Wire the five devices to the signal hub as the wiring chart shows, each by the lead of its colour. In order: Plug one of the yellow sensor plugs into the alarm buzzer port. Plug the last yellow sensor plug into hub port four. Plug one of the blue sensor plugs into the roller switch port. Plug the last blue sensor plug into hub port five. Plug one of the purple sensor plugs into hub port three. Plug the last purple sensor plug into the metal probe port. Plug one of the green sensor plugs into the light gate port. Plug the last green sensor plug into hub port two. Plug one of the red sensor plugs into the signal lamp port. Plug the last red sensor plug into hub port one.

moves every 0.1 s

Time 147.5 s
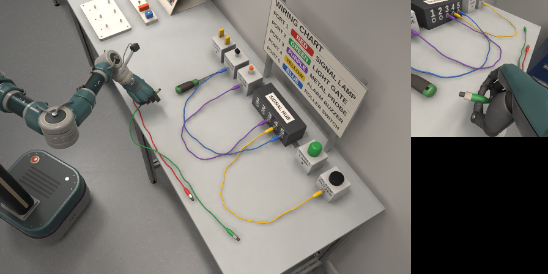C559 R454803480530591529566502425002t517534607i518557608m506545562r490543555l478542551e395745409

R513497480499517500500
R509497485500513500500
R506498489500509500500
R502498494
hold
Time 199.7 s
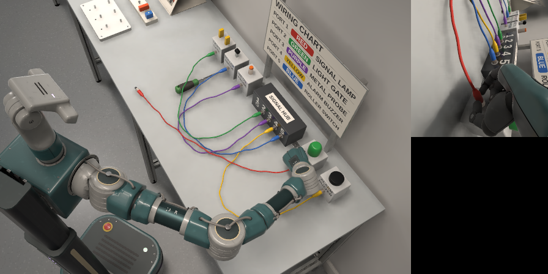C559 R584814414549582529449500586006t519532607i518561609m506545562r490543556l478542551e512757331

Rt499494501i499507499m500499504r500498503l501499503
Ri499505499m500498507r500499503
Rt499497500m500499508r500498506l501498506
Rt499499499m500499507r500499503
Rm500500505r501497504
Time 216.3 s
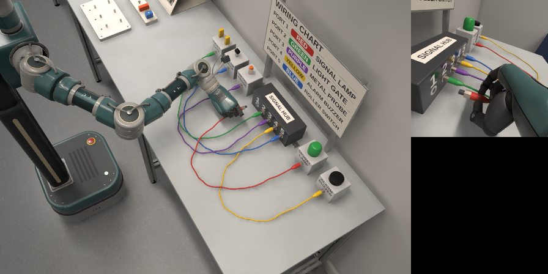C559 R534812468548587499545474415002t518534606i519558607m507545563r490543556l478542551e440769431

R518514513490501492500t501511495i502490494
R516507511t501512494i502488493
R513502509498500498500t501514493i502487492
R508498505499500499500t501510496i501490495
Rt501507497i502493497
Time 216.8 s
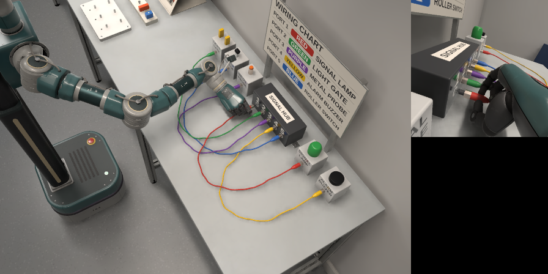C559 R542816472554583490542463417002t518534606i519557607m507545563r490543556l478542551e443773443

Ri501493496
hold
hold
hold
R499501501500500501500
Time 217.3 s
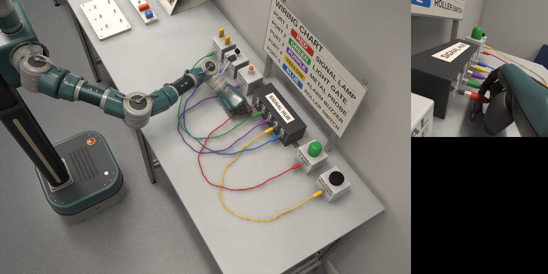C559 R542816472554583490542463417002t518534606i518558607m507545563r490543556l478542551e443773443

R501503502
R502502503501500501500
R503500503
R503498503
R503499503
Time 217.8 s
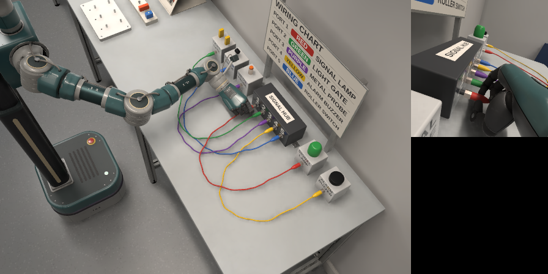C559 R544817473553584490542464417002t518534606i518558607m507545563r490543556l478542551e444773446

hold
R500499502t501509496i502491495
Rt501510495i502490494
Rt502512494i503488493
Rt502514493i503487492
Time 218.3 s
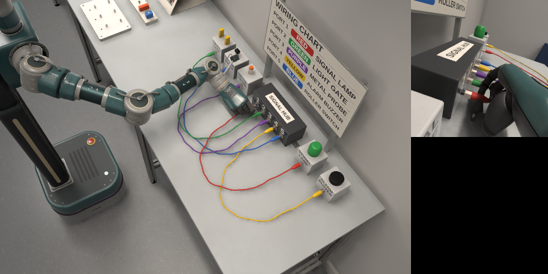C559 R544817473553584490542464417002t518535606i521558607m507545563r490543556l478542551e444773446

R501499503t502517491i502484490
R503499508i501483489
R505499510t503518491
R507500512
R507500512
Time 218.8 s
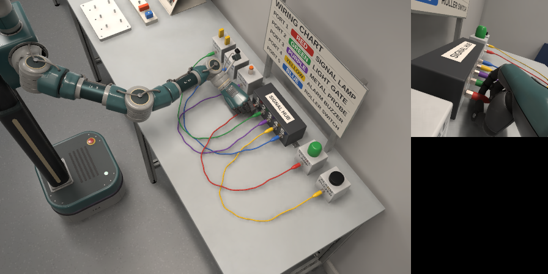C559 R546817475553584490541464416001t517536605i518558607m507545563r490543556l478542551e445774450

hold
hold
hold
R500500505
R498500502
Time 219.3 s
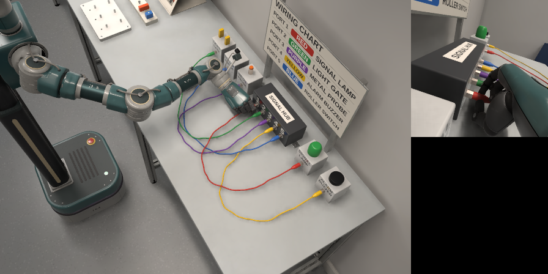C559 R546817475553584490541464417001t516536605i518558607m507545563r490543556l478542551e445774451

R497500500
R496500499
hold
Rt502517490
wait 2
Rt501509496i502491496
Rt501500500i500499500
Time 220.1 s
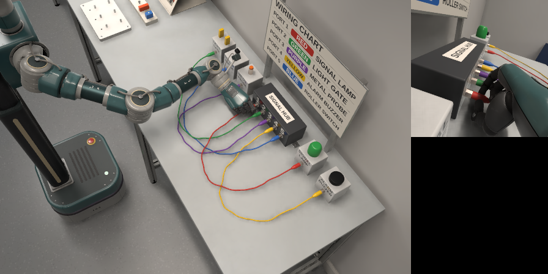C559 R546817475553584491542464417001t517536606i518558607m507545563r490543556l478542551e445774449

Rt500499500i500501500
Rt500498500
Rt500498501i500501499
Rt500497500i500502499
Rt500493501i499507500m500499504r500498504l500498503
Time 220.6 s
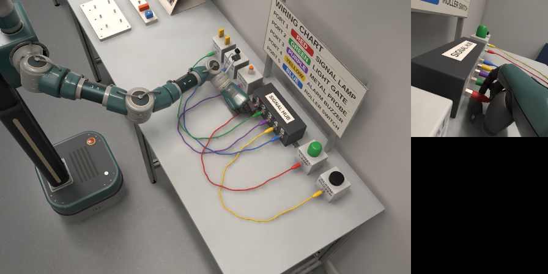C559 R546818475553584491542464417006t518532606i518562607m507545563r490543556l478542551e444774449

Ri499508500m500499506l500499503
Rt500496500i499505500r500498507l501498506
Ri500501500m500500506r500500504l501499503
Rm500500506r500500504
Rl500500502
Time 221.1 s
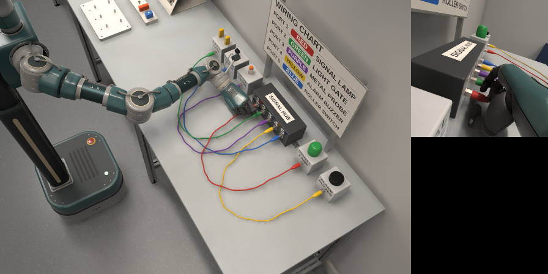C559 R546818475553584491542464417014t518527606i517568607m507544572r490541563l479540556e444774448

Rr500500502
Rr500500502
Rl500500502
R498497500t499497500i499503500r500499501
R495490498t499491501i499508500m500500501r500499501
R491480496t498489503i498513504l501499501e500489488
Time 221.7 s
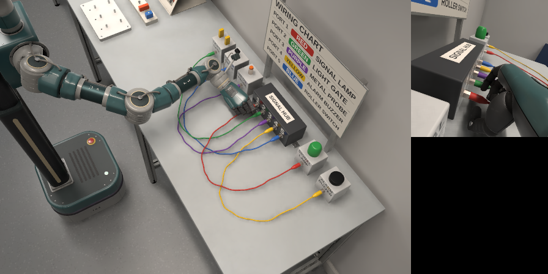C559 R545815474553584491542464417022t517521607i517572608m507544574r490540566l478540559e444774447

R485471492t497486508i499511507
R479467488i499507507
R469469482i499505505
R462473478500500501500t499498502
R457475476t500499501
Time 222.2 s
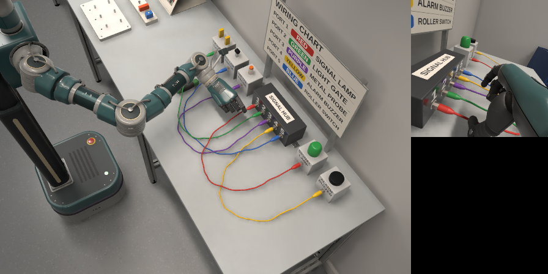C559 R531801466553584491542464417039t514510615i515584616m507544575r490540566l479539560e440767431

R457476476t501500501
R460478478t501500500e481486464
R465481480
R473485485
R481490490
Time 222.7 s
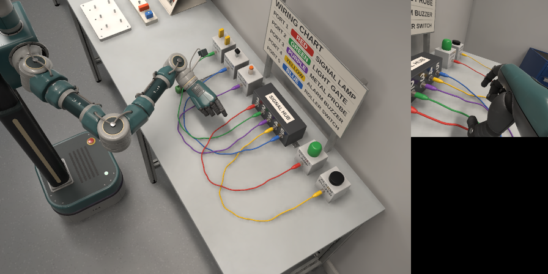C559 R514791456553584491542464417040t515510615i515584616m507544575r490540566l479539560e431761414

R490495495
hold
R498499501
hold
hold
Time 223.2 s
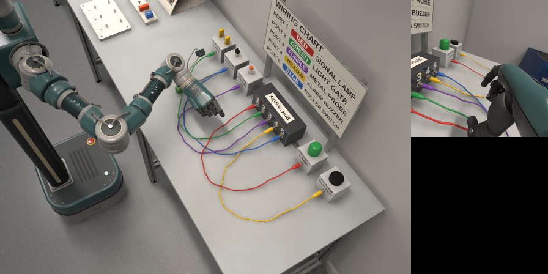C559 R513791456553584491543464417040t515510615i515584616m507544575r490540566l479539560e430761412

hold
R499499500
hold
hold
hold
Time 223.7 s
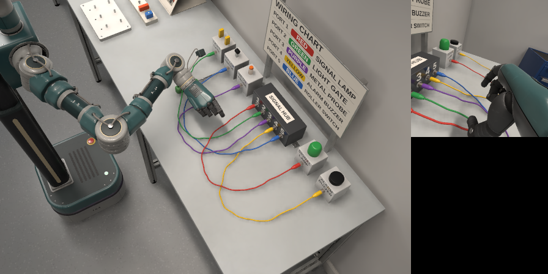C559 R513791455553584491542464417040t515510615i515584616m507544575r490540566l479539560e430761412

hold
hold
hold
hold
hold
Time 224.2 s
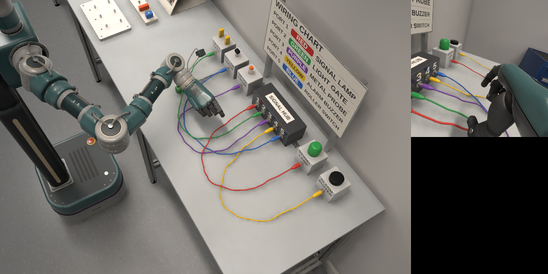C559 R513791455553584491542464417040t515510615i515584616m507544575r490540566l479539560e430761412

done
